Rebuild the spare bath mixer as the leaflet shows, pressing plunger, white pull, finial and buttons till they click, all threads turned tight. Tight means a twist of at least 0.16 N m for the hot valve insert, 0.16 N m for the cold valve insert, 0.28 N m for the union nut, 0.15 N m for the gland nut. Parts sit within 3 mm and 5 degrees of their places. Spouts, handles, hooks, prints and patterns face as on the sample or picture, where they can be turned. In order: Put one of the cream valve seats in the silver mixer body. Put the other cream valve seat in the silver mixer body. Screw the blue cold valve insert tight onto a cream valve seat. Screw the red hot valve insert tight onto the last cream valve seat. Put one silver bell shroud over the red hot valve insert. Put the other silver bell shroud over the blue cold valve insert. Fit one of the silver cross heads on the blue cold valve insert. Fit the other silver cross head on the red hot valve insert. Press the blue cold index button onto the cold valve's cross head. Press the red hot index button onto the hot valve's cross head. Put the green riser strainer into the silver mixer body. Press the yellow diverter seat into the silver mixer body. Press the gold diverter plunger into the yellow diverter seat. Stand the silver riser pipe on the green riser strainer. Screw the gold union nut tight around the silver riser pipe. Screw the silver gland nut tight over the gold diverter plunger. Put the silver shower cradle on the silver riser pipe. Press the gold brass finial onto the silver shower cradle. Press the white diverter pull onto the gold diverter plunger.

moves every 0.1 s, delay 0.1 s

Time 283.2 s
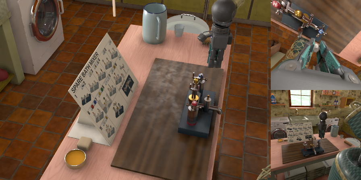C541 R578707532500600500507500600018e654624624

R486510452499510500500e472484457
R490523466499508501500e476492468
R494531481499507501500e481499481
R498532493499505501500e486503491
R499529499500503500500e489505495
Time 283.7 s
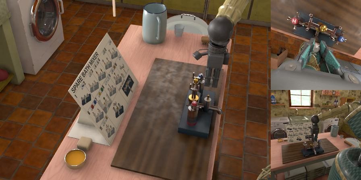C541 R573717513500600500523500597018e641617604

R500524501500502500500e492505498
R500519500
R501511500
R500503500
hold
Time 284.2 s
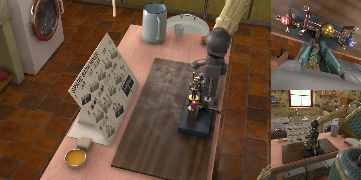C541 R573727513500600500525500597018e636619602

hold
hold
R500501500
R500502500
R500504500
R500505500
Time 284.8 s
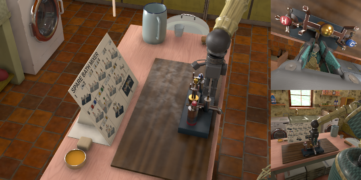C541 R573727513500600500525500597018e636619602

R500505499
R500506499
R500507500
R500506500
hold
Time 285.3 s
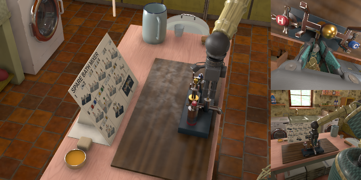C541 R573730513500600500525500597018e635619601

R500504500
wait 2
R500503500500500500515
R500502500
hold
R500499500
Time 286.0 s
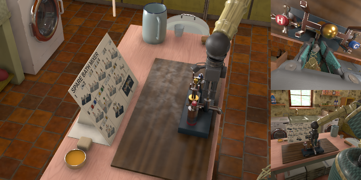C541 R573731513500600500525500597030e635619601

hold
hold
hold
hold
R500491500e502501504
R500480500e507498506
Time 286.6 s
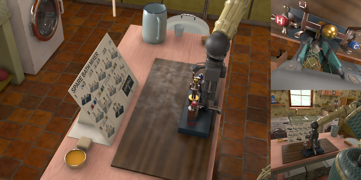C541 R573730513500600500525500597033e635619601

R500469500e512494505
R501461499e516492504
R506456497e519491504
R510455497500500500537e521489503
R514454496e522488502
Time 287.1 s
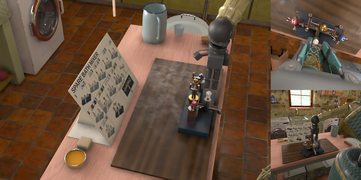C541 R574713513500600500525500597033e642616604

R517455494e522489501
R516459494e519491500
R512465496
R507474498
R504482498
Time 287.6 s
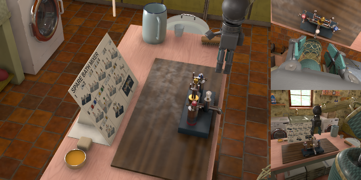C541 R581690510500600499525501597070e653611605

R501491499
R500497500
hold
hold
hold
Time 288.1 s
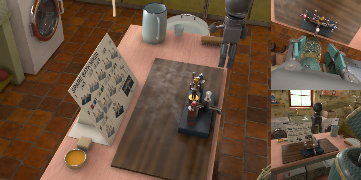C541 R582685510500600499525501597070e655610604

hold
hold
hold
R500500499
hold
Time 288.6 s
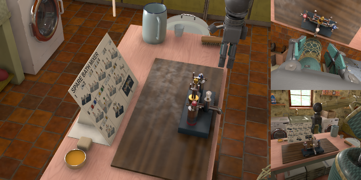C541 R582686510500600499525501597070e655610604

hold
hold
hold
hold
hold
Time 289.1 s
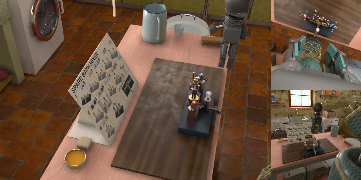C541 R582686510500600499525501597070e655610604

done
